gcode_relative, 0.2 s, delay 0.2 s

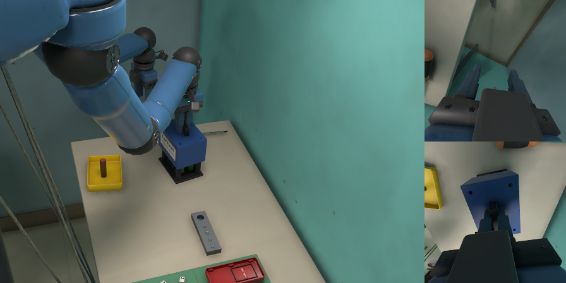R 507 74 159, 0 0 -100, 99 -14 0, 14. L 552 361 76, 0 0 -100, 1 100 0, 55. Base. Camera -215 -873 1076, 52 58 -63, 79 -61 9

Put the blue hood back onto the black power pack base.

T1 G91 G1 X0.5 Y0.4 Z-17.3 A0.0 B0.0 C0.0 S0.0
